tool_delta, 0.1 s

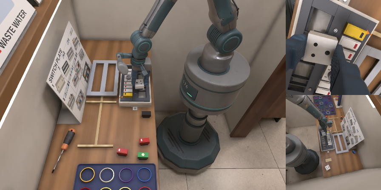R -11 780 742, -9 100 0, -99 -9 -13, 44. Base. Camera 1731, 3 76 65, 100 -4 0

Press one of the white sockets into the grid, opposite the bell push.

R527489514500500510490 B500500500
